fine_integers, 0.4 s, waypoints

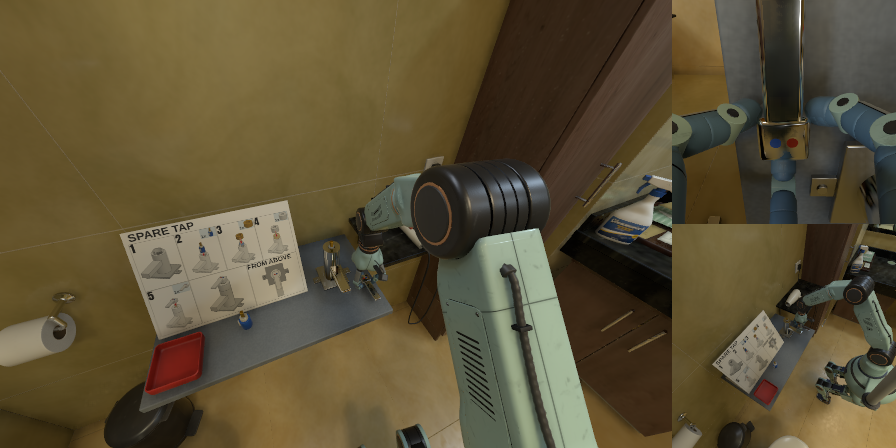R 488 -33 18, -1 0 -100, 40 92 0, 31, tips 0 -25 146, 22 11 146, -18 10 145. Camera 62 187 632, 75 -21 -63, -27 -96 0
48788,-3309,1842,-6390,-30700,-20,3130,0,-2510,14604,2216,1144,14629,-1829,1013,14532

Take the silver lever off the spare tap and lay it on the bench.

48824,-3308,1527,-6394,-30708,-11,3805,0,-2946,14618,2563,1387,14641,-2257,1237,14555
